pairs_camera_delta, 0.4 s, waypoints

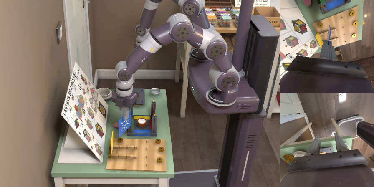R 11 -154 2203, -1 83 56, 100 1 1, 48. L -66 97 1683, -1 83 56, 86 30 -42, 2. Base. Camera 1213, 1 -83 -56

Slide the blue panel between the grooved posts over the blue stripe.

R: position x=+0 y=+0 z=+0 rotation rx=+0.0 ry=+0.0 rz=+0.0 | L: position x=+32 y=-57 z=+14 rotation rx=+0.0 ry=+23.5 rz=+15.7 grip=-2 | base forward=+0 left=+0 turn_left=+0.0
